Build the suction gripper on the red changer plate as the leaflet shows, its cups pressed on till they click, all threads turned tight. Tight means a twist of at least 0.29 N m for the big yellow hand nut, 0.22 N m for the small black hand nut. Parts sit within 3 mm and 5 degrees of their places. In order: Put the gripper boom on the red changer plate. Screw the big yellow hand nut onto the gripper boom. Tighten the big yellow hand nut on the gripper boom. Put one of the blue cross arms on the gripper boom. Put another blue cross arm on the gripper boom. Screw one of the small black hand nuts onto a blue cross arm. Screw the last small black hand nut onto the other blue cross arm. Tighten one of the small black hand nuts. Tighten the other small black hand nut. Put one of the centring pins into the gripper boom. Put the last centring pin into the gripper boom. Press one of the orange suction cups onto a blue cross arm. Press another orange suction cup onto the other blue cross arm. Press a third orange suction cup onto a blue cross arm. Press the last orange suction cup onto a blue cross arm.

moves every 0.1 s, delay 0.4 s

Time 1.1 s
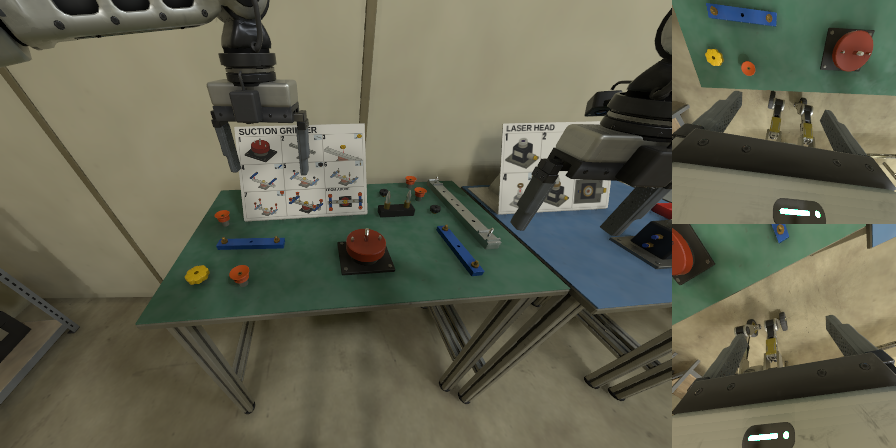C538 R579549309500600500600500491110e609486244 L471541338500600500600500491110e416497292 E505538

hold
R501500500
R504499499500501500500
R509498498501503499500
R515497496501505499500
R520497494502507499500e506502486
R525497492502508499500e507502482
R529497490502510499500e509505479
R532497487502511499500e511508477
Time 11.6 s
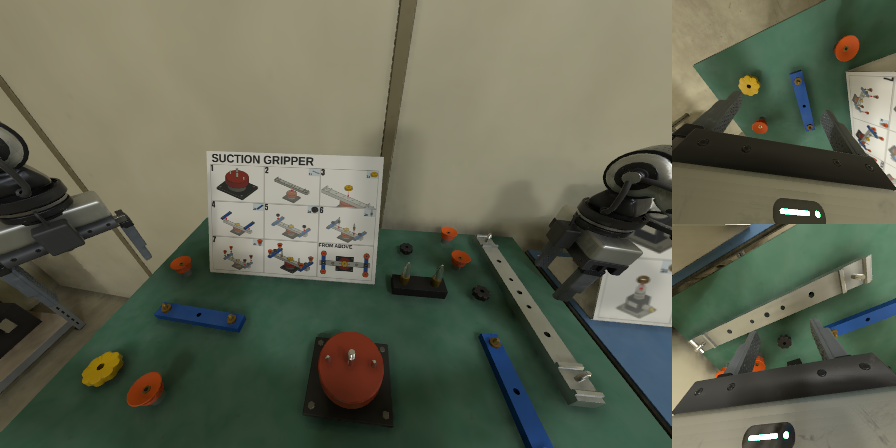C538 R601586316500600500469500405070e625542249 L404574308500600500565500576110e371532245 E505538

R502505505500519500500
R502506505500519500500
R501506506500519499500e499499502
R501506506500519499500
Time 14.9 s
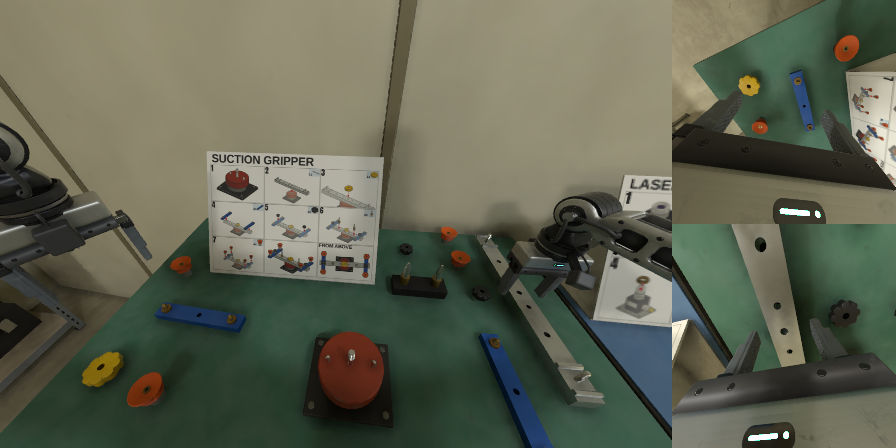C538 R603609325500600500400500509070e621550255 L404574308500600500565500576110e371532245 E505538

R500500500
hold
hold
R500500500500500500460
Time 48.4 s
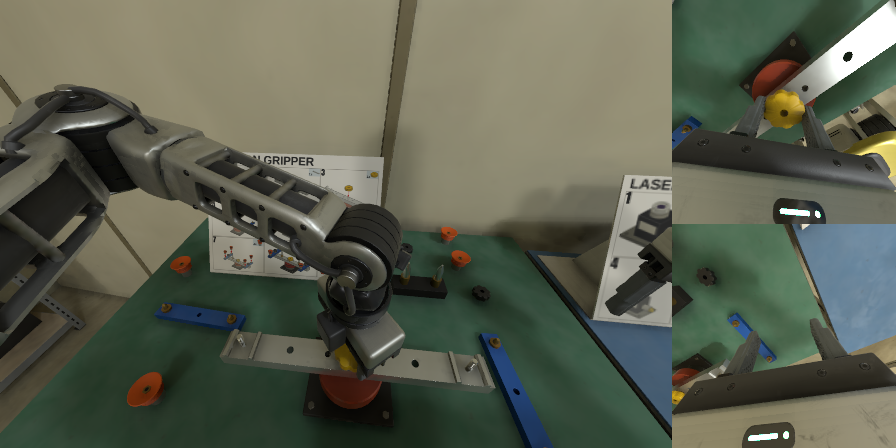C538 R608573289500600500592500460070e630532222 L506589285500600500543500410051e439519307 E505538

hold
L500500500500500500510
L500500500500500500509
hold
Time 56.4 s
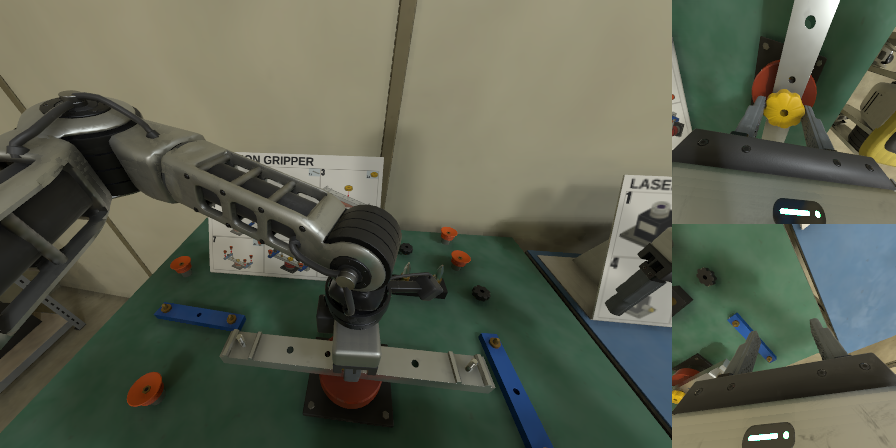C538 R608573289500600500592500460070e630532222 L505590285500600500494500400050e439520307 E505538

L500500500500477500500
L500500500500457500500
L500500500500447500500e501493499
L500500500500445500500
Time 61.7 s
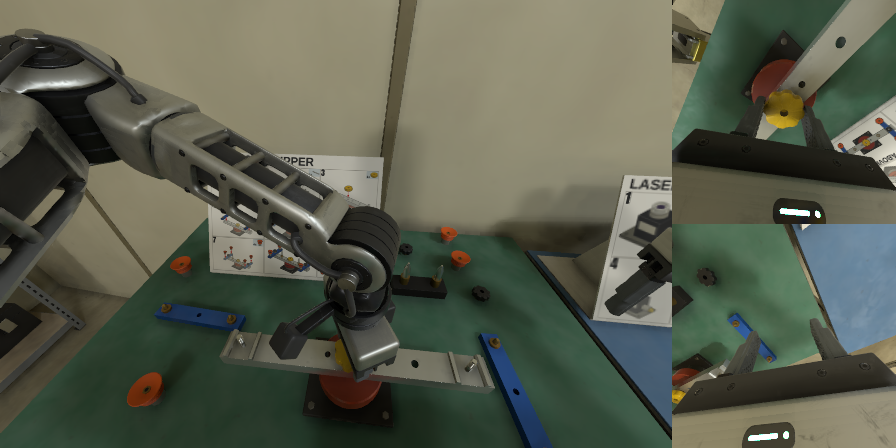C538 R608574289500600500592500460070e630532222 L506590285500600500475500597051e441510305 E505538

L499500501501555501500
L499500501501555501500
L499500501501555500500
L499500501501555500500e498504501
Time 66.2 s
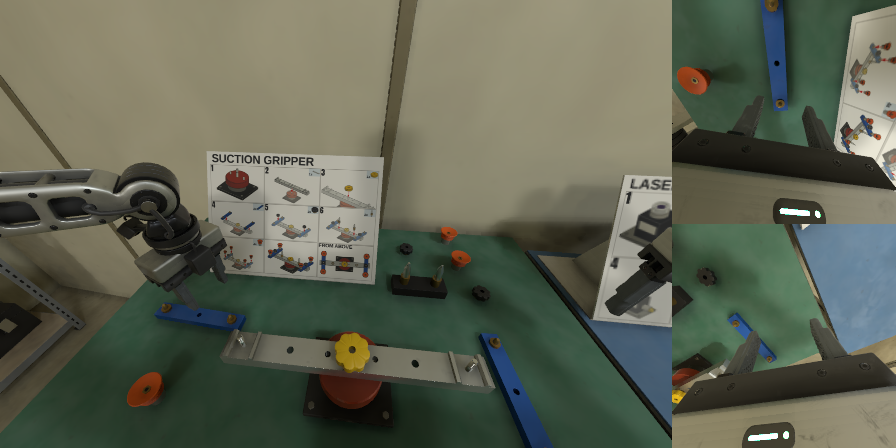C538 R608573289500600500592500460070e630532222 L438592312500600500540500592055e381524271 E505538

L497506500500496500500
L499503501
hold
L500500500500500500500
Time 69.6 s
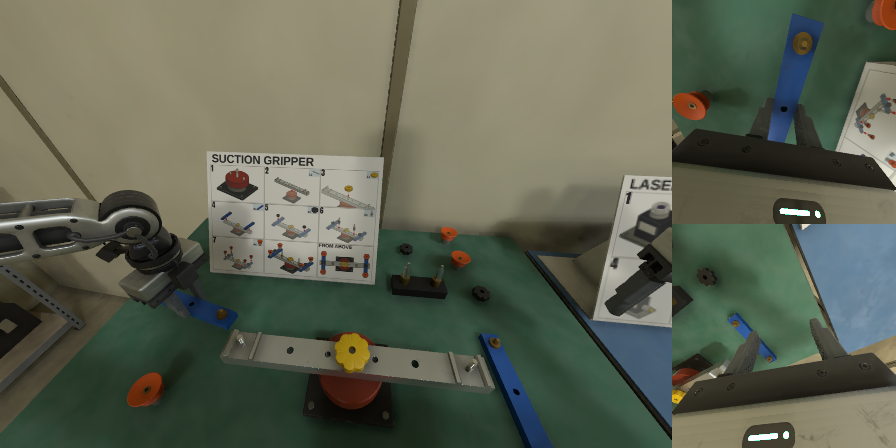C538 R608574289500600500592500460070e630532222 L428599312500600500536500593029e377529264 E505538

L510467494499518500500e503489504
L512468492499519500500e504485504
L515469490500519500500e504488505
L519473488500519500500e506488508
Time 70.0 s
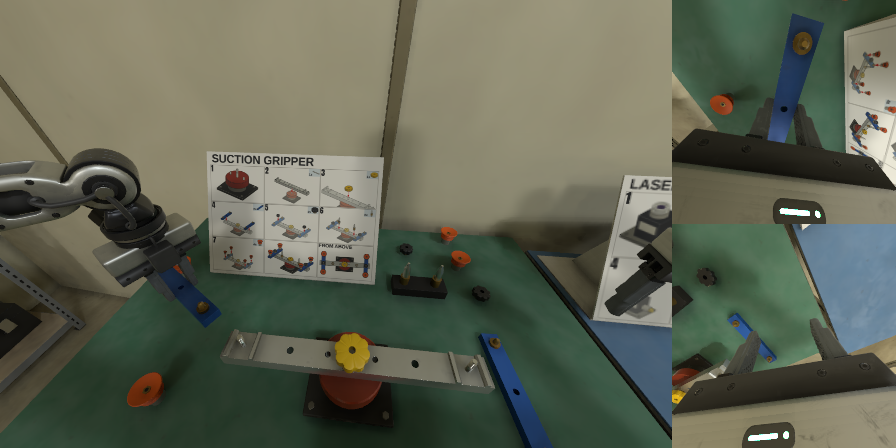C538 R608574289500600500592500460070e630532222 L430584310500600501560499580029e376527262 E505538

L522478486500519500500
L525485484500519500500
L528491482500518500500
L529499481500518500500
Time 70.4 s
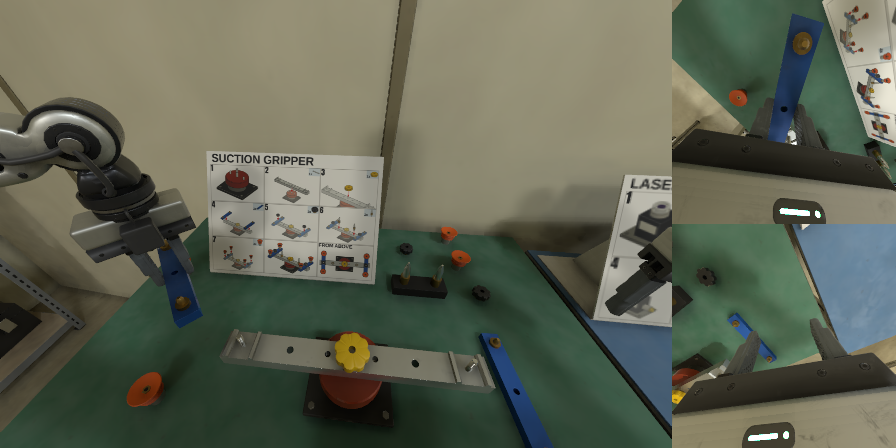C538 R608573289500600500592500460070e630532222 L436570306500600500580500560029e377522264 E505538

L529506481500519500500
L527512482500519500500
L525516483500519500500e514493518
L523521485499519499500
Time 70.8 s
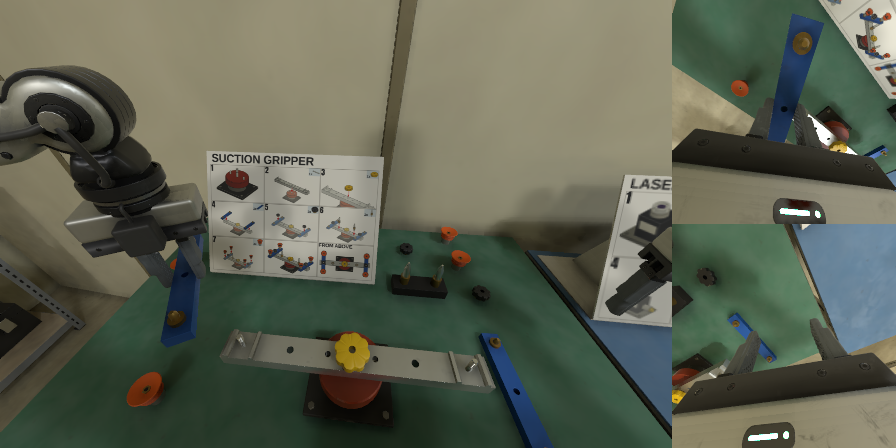C538 R608573289500600500592500460070e630532222 L447565299500600500594500535029e381516269 E505538

L519523488500518499500
L512519492500514500500
L506512495500508500500
L502506498500504500500
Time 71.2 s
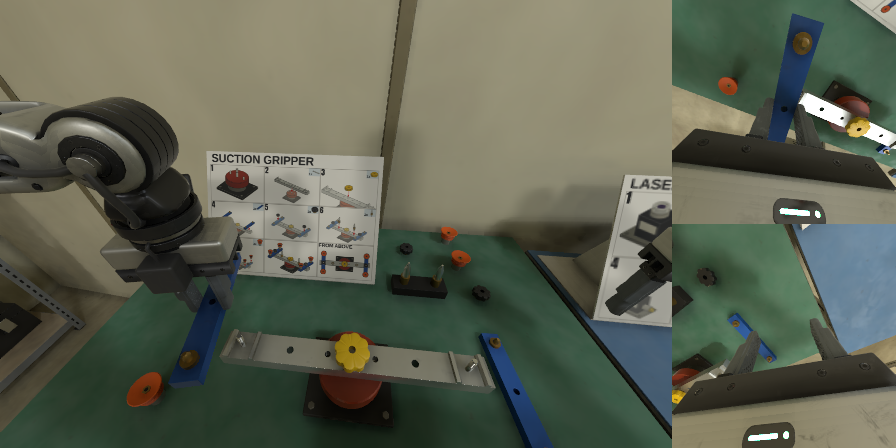C538 R608573289500600500592500460070e630532222 L458571292500600500600500508029e387513277 E505538

L500503500500502500500
hold
hold
hold
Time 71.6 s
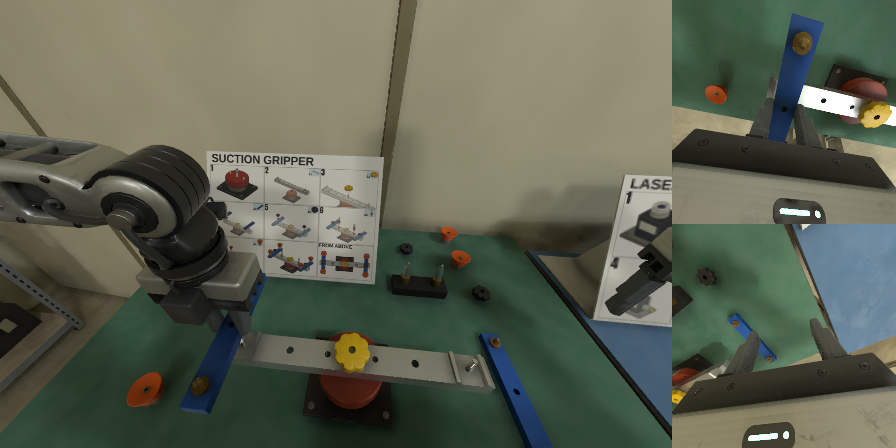C538 R608573289500600500592500460070e630532222 L463578289500600500600500490029e392514283 E505538

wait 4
L501504500
L501508499500499500500
L501510499
L500509499
L500509500
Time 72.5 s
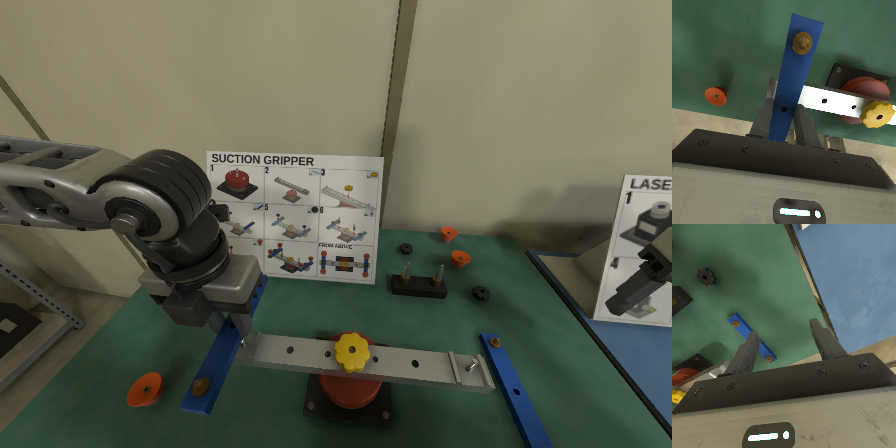C538 R608573289500600500592500460070e630532222 L463579289500600500599500489029e392515283 E505538

L500508500
L500506500
L500504500
L500503500
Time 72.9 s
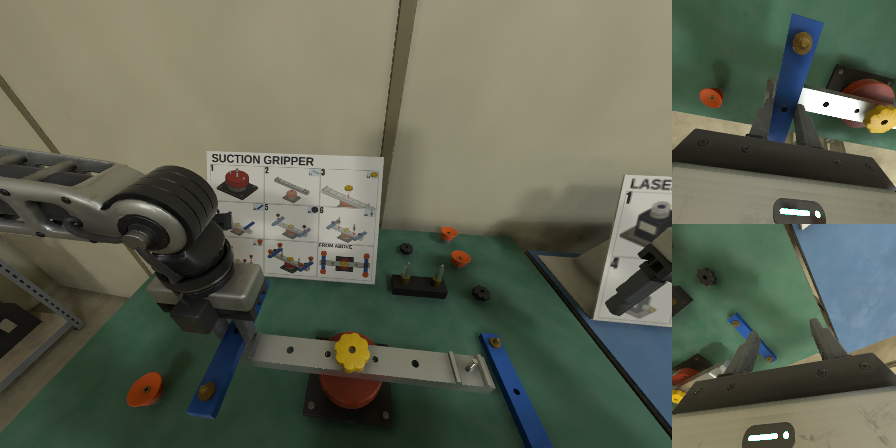C538 R608573289500600500592500460070e630532222 L463583289500600500599500490029e392517284 E505538

L500503500
hold
hold
hold
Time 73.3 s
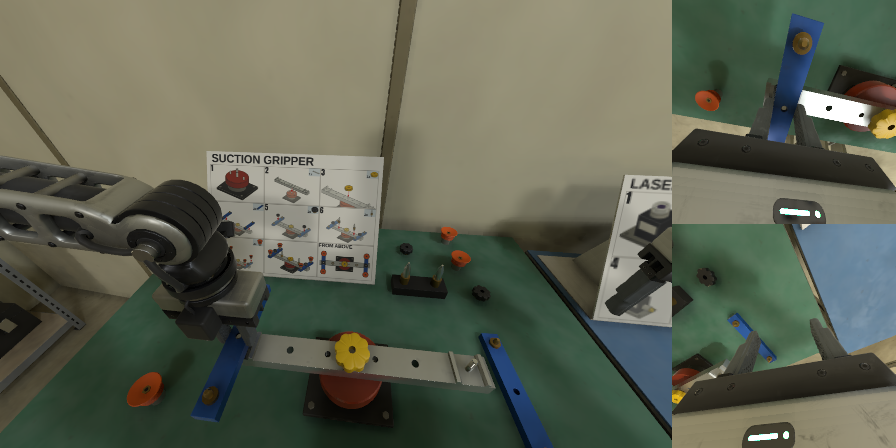C538 R608573289500600500592500460070e630532222 L463586289500600500599500490029e392518285 E505538

L500502500
L500506500e501499501
L500507500
L501505500
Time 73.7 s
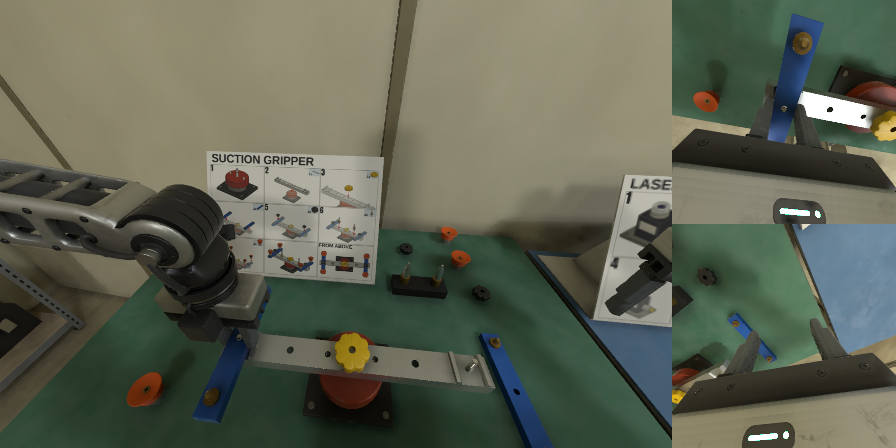C538 R608573289500600500592500460070e630532222 L463587289500600500599500490029e392519285 E505538

L500503500
hold
hold
L500502500500500500525
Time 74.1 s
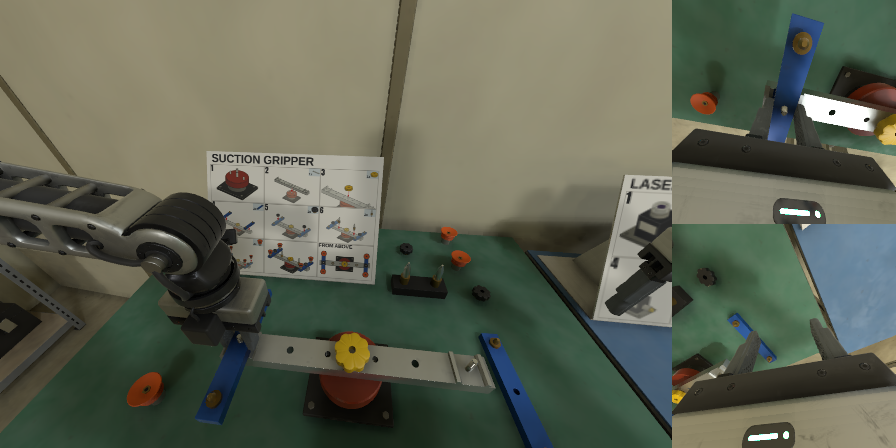C538 R608573289500600500592500460070e630532222 L463589289500600500599500490029e393519285 E505538

hold
hold
hold
hold
hold
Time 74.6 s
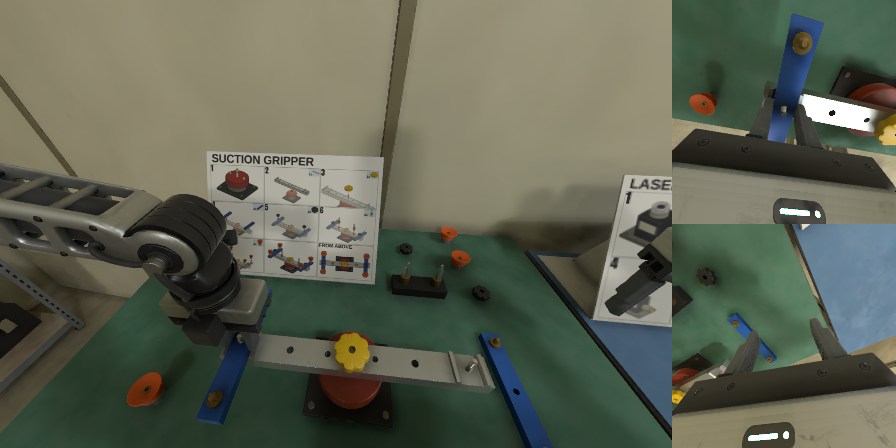C538 R608573289500600500592500460070e630532222 L463589289500600500599500490031e393519286 E505538

R491502498500498500485 L500490500
R481504495500495500500 L498478500500499500500
R471510491500493500500 L491470503500493500500
R465515489500492500500 L482468506500487500500
R462519489500491500500 L472472509500484500500
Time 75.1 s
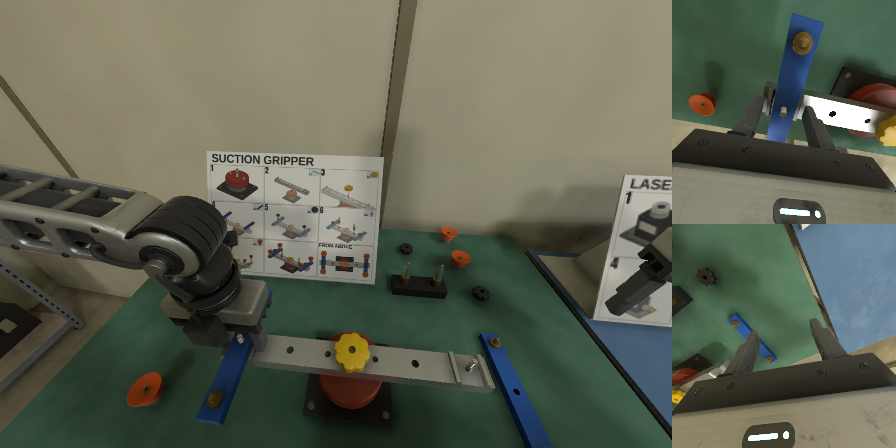C538 R608573289500600500592500461070e630532222 L463589289500600500599500490054e393519286 E505538

R462521489500491501500 L464479511500483500500
R464524489500491501500 L461484513500482500500
R466526490500490500500 L460487513499482501500
R469529491500490500500 L459490514499482501500
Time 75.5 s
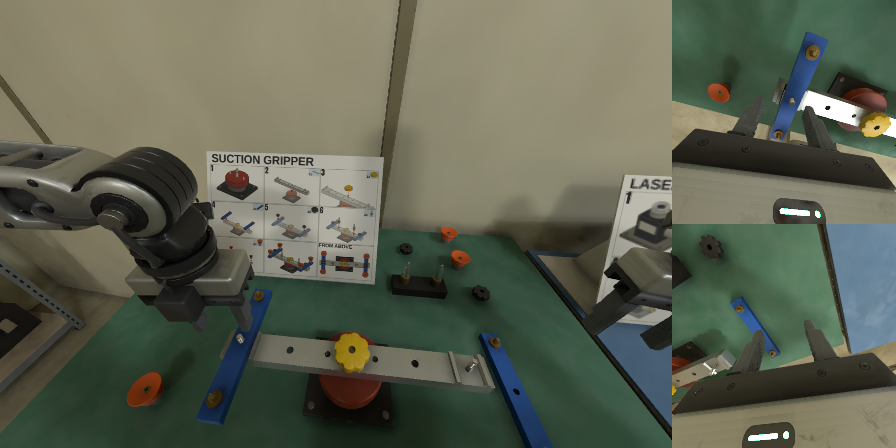C538 R595578286500600500596500471055e630532223 L458577290500600500600500502054e388516280 E505538

R472530492500491501500e499507517 L458492514500483501500
R480525494500493501500e498504514 L458494514501483501500
R489518497500496500500 L458495513500482501500
R496511499500498500500 L458498513500482500500
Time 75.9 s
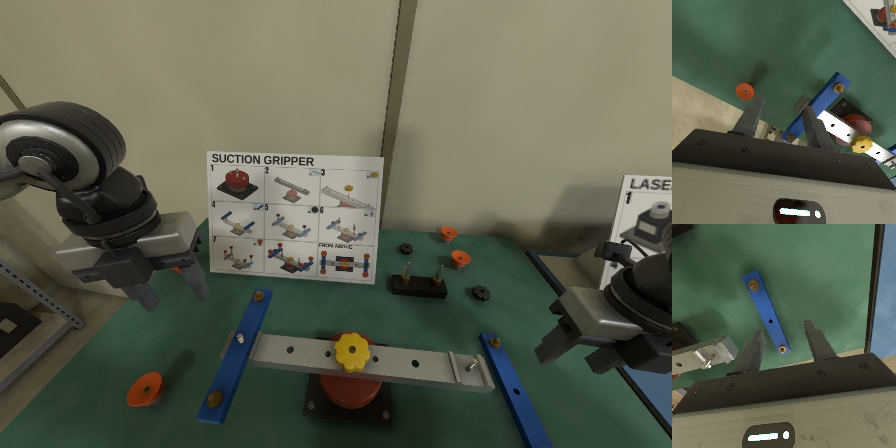C538 R580589281500600500599500484055e630535228 L442570296500600500596500528054e378521265 E505538

R499505499 L458500514500482500500
L459505514500482501500
R501501500 L461509513500483501500
L472513509500486501500
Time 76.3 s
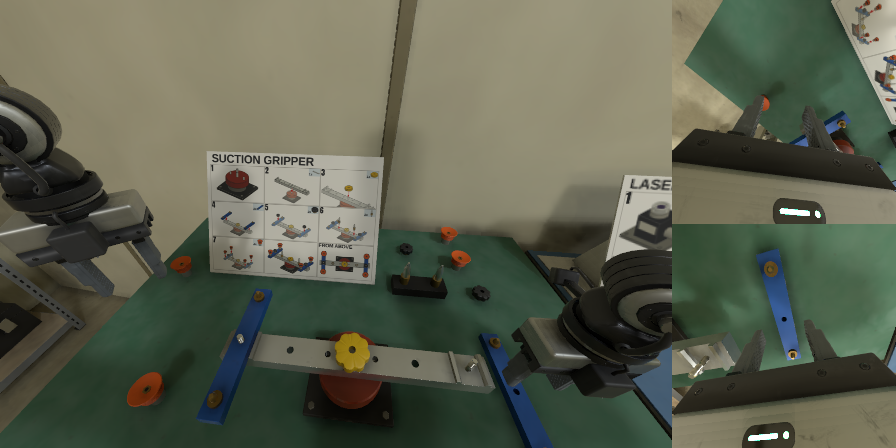C538 R573599279500600500600500493055e629537234 L424568301500600500585500552054e373527253 E505538

R500500500 L485514505500491501500
L494510502500495501500
hold
L500500500501500500500
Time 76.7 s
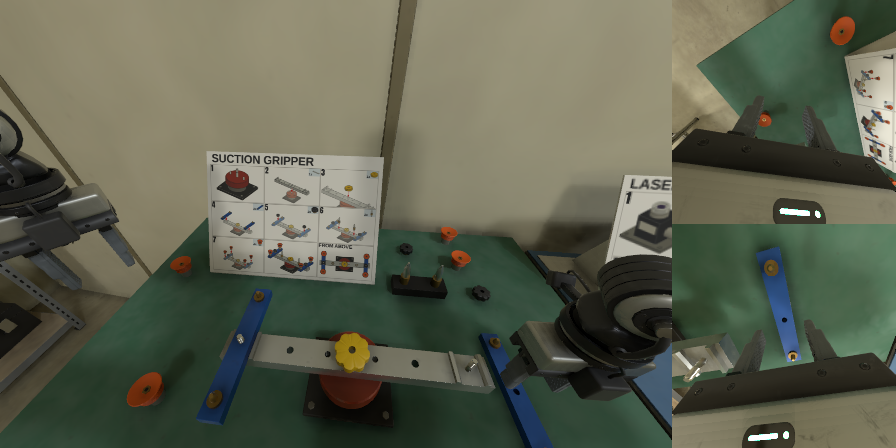C538 R573600279500600500600500494055e629538234 L407570307501600500569500572054e371531247 E505538

hold
hold
R500509500
R500517500
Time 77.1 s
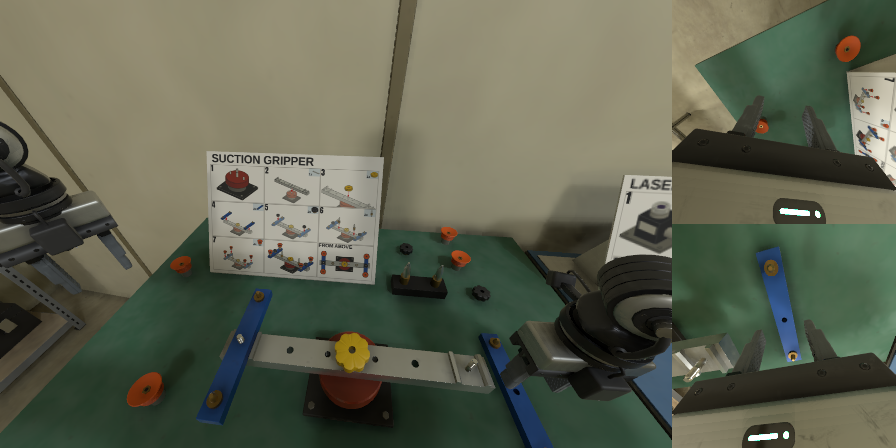C538 R573600279500600500600500493055e629538234 L404573308500600500564500577054e371532245 E505538

R501521499
R501520500
R500516500
R499511500
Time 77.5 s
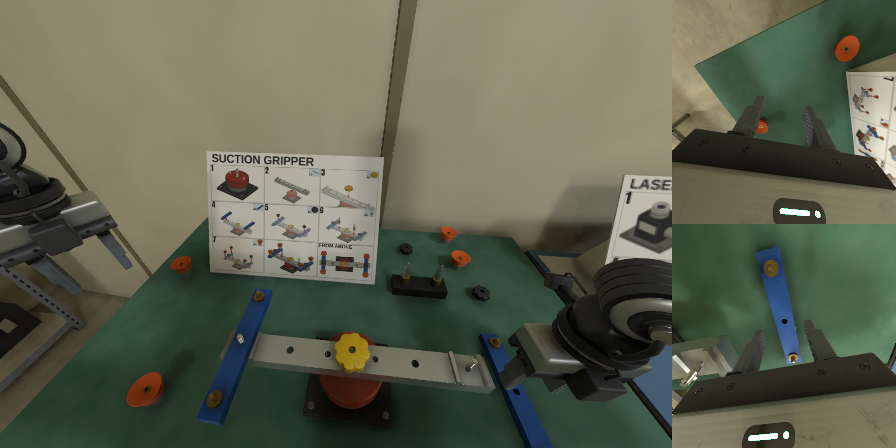C538 R573602279500600500600500493055e629538234 L404573308500600500565500576054e371532245 E505538

R500506500
R500503500
hold
hold
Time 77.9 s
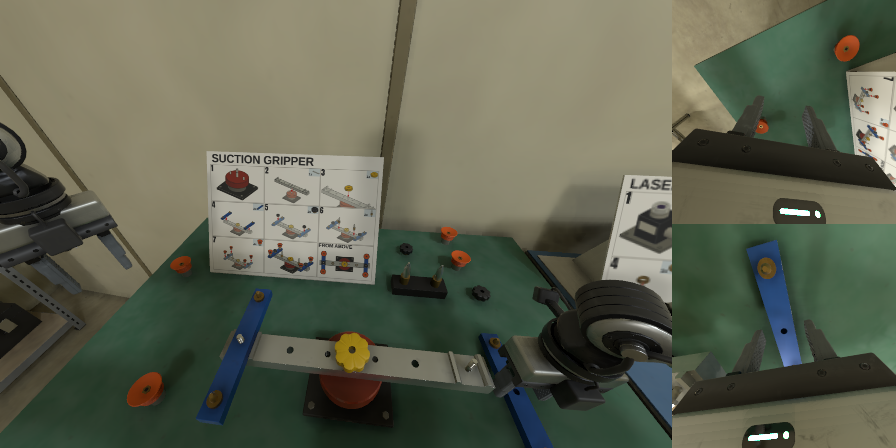C538 R573610279500600500600500493055e629540235 L404573308500600500565500576054e371532245 E505538

hold
R500500500500500500460
R500500500500500500460
R500500500500500500474
hold
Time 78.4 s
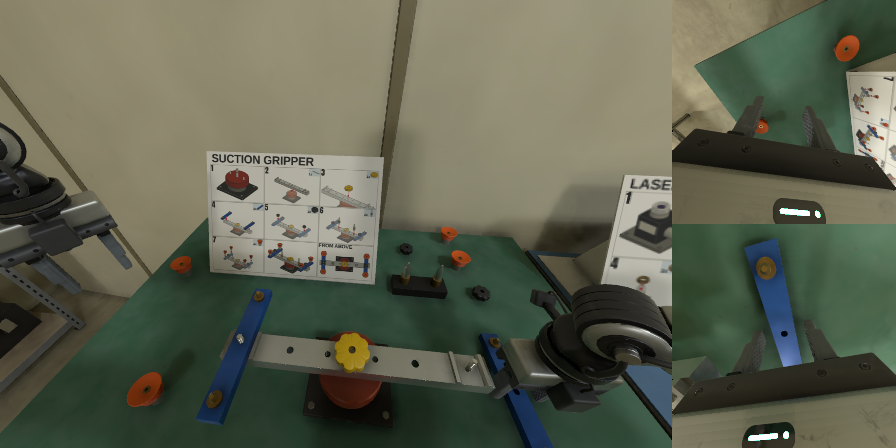C538 R573611279500600500600500493055e629541235 L404573308500600500565500576054e371532245 E505538

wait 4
R500490500
R500479501
R498466504501501500500 L500500500
R496457506
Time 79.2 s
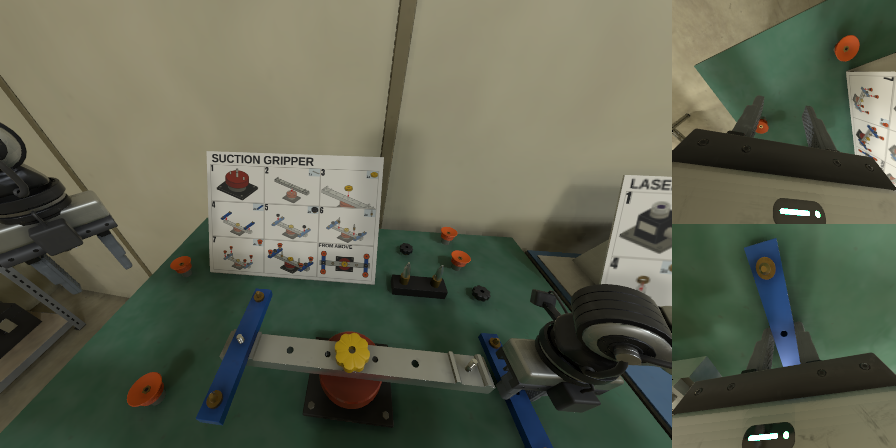C538 R573611279500600500600500493029e629541235 L404573308500600500565500576054e371532245 E505538

R493454510500501500500
R490456514
R486459517500501500500
R480463518
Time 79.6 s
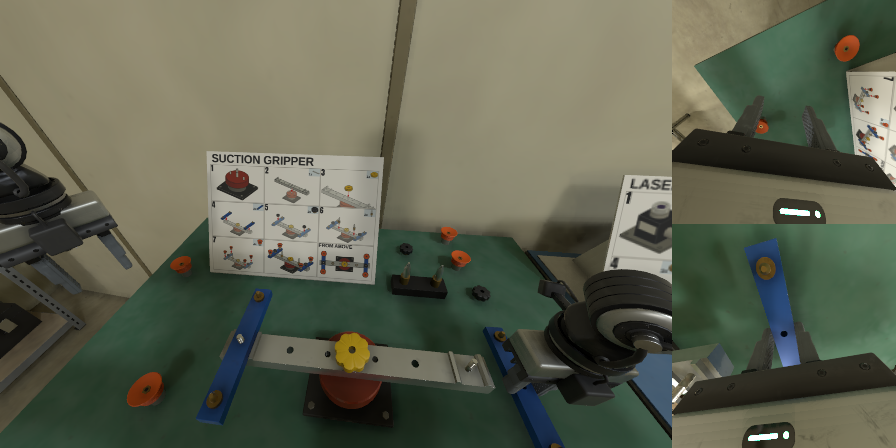C538 R573603279500600500600500493029e629539235 L404573308500600500565500576054e371532245 E505538

R472469514500501500500e486491542
R465477506
R463490491500501500500
R466502479500501500500
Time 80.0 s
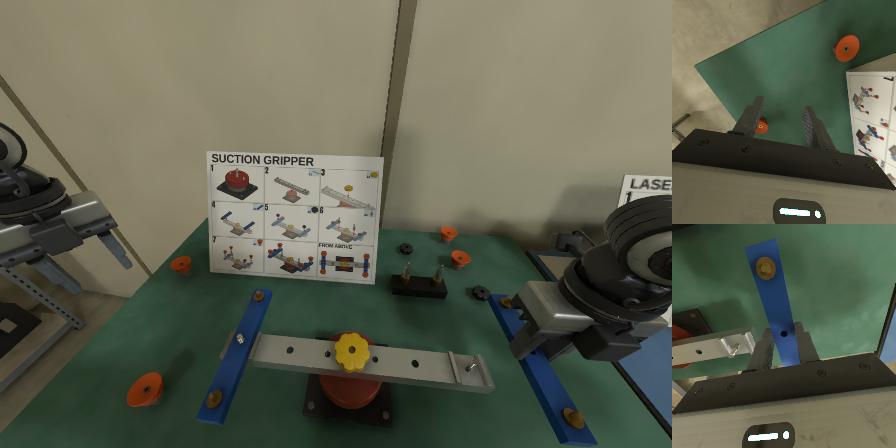C538 R569584285500600500600500492029e627537243 L404573308500600500565500576054e371532245 E505538

R476508479
R486509486
R494507493
R498504497
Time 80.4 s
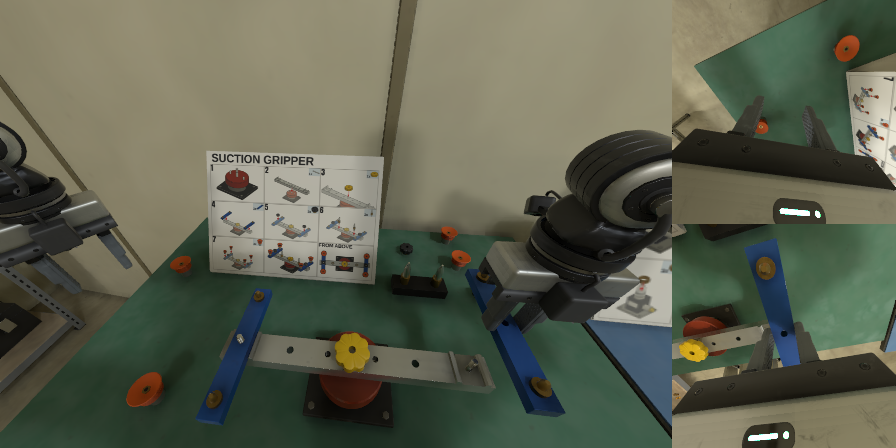C538 R555574287500600500600500490029e621534260 L404573308500600500565500576054e371532245 E505538

R500502499
hold
hold
hold
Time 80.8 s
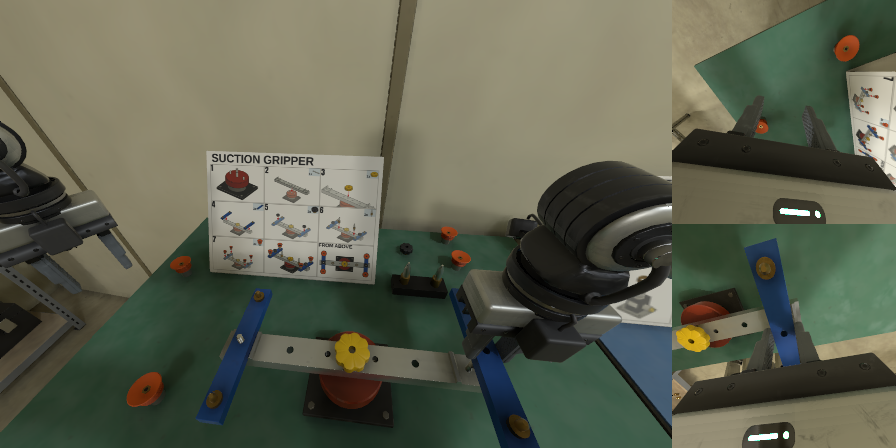C538 R548578280500600500599500490029e617535265 L404573308500600500565500576054e371532245 E505538

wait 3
R500504501
R500508502
R500510501
R500509500
R500508500
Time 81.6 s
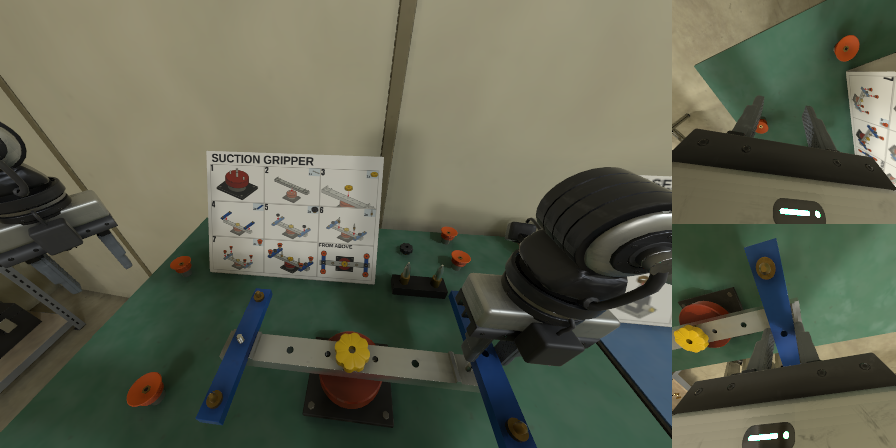C538 R548579280500600500599500490029e618535265 L404573308500600500565500576054e371532245 E505538

R500508500
R500506500
R500504500
R500503500
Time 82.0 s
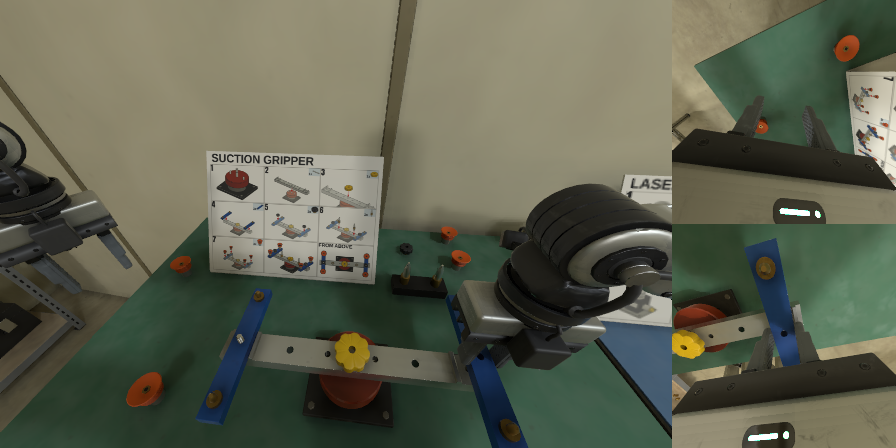C538 R548583281500600500599500490029e618537264 L404573308500600500565500576054e371532245 E505538

R500503500
hold
hold
hold
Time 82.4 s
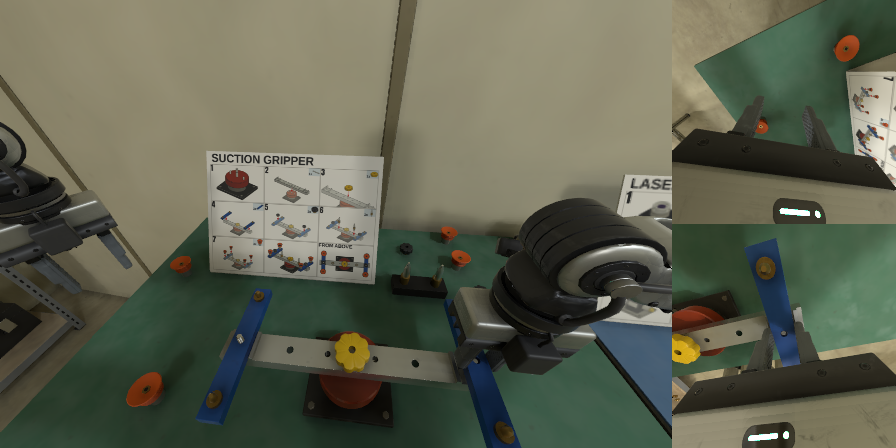C538 R548586281500600500599500490029e618539264 L404573308500600500565500576054e371532245 E505538

R499503500
R499506500
R500507500
R500505500
R500503499
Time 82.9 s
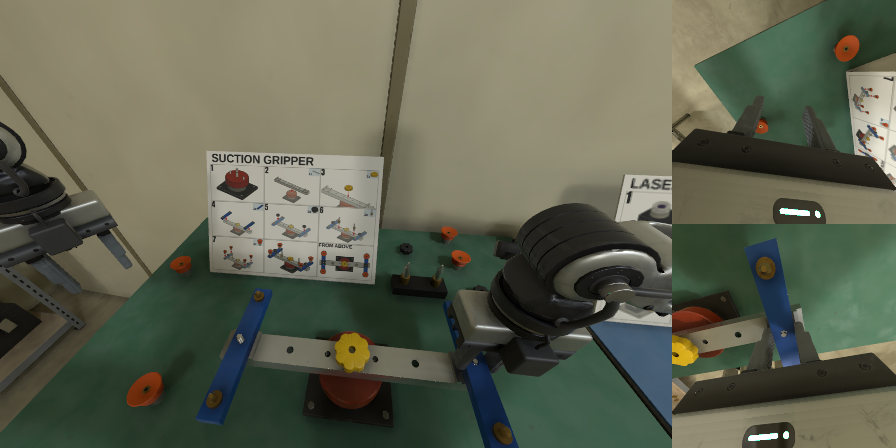C538 R548587281500600500599500490029e618539264 L404573308500600500565500576054e371532245 E505538

hold
hold
R500502500500500500525
hold
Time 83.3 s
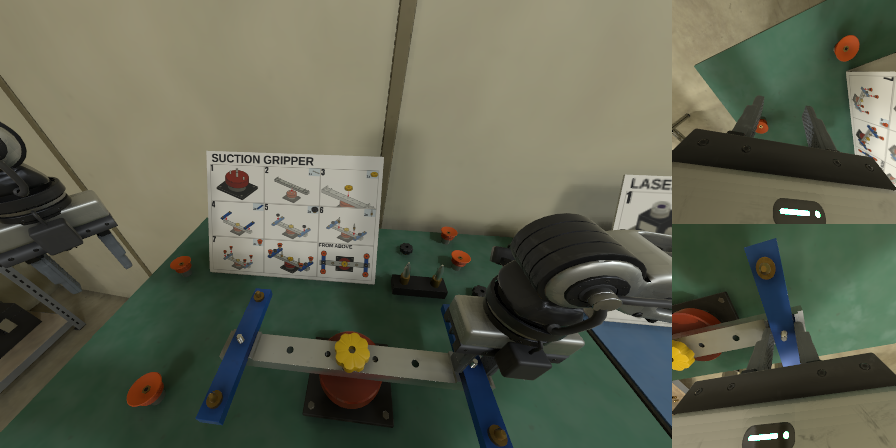C538 R548589281500600500599500490029e618541264 L404573308500600500565500576054e371532245 E505538

hold
hold
hold
hold
R500489500500500500503
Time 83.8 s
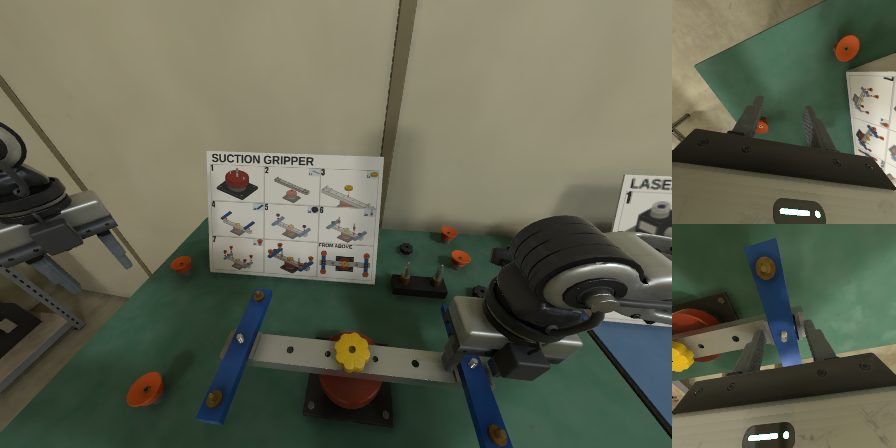C538 R548590281500600500599500490054e618541264 L404573308500600500565500576054e371532245 E505538

R500478502
R500472514
R501472529
R501480542500501500500e489489515
R501490548500502500500e488494516
R501496551500502500500e485498518
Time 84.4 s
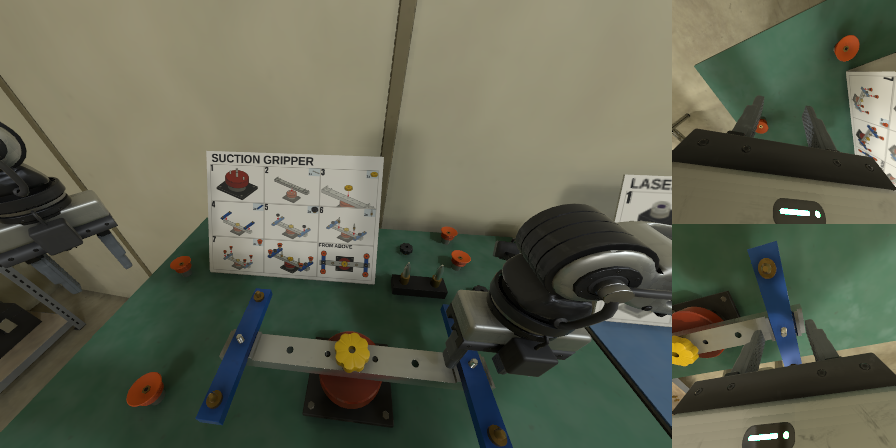C538 R548585281500600500599500490057e618539264 L404573308500600500565500576054e371532245 E505538

R501500552e483499519
R501504553500501499500
R501506552501502500500
R501508552
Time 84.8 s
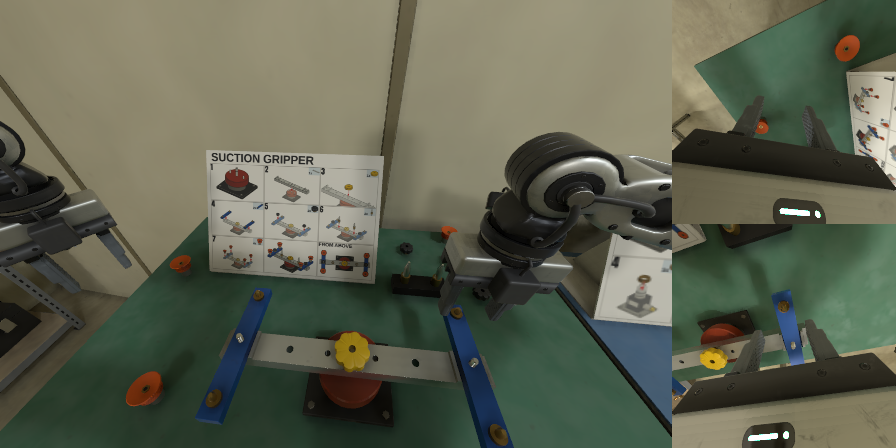C538 R548576297500600500599500488057e614534270 L404573308500600500565500576054e371532245 E505538

R501510552501501500500
R501513551501501499500
R501515551501502499500
R501519550
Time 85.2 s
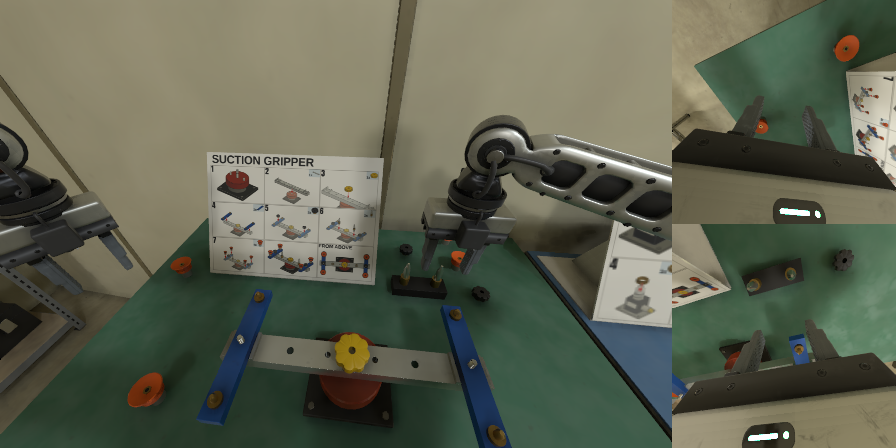C538 R548578319500600499599500486057e607536278 L404574308500600500565500576054e371532245 E505538

R501523548501501500500
R501529544501501500500
R501532537
R500529524501501499500
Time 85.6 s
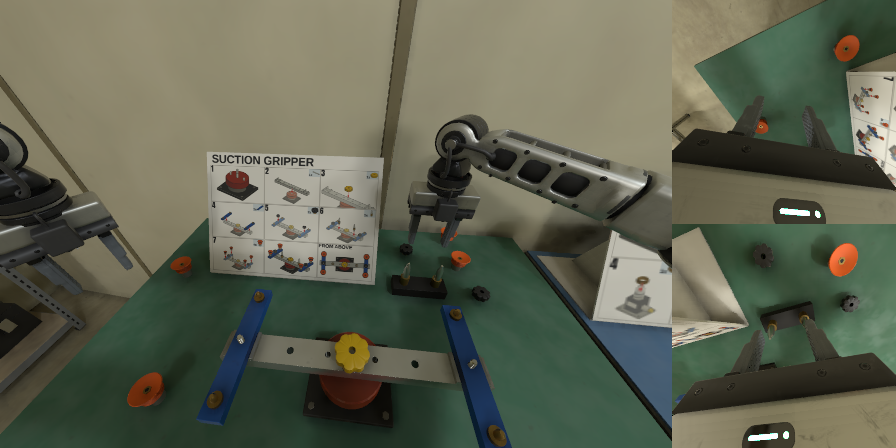C538 R549582341500600499599500484057e595537287 L404574308500600500565500576054e371532245 E505538

R500521512
R501512504
R501507501
hold
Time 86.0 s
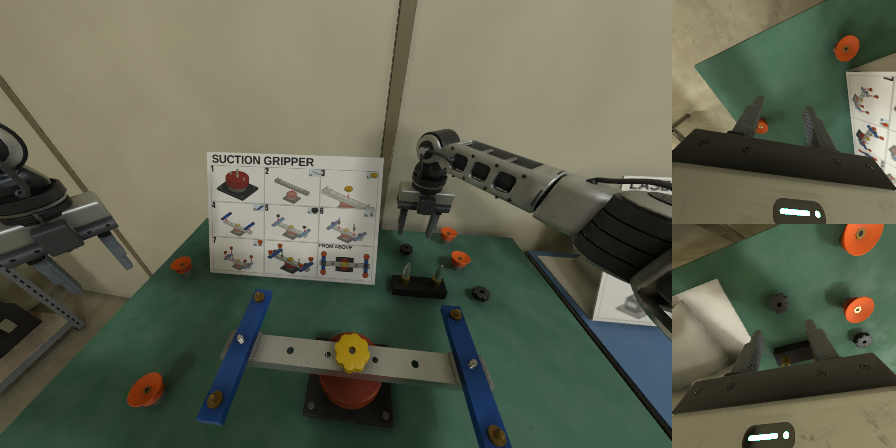C538 R549593359500600499598500483057e580540294 L404574308500600500565500576054e371532245 E505538

hold
hold
R499509500
R498519501500500501500
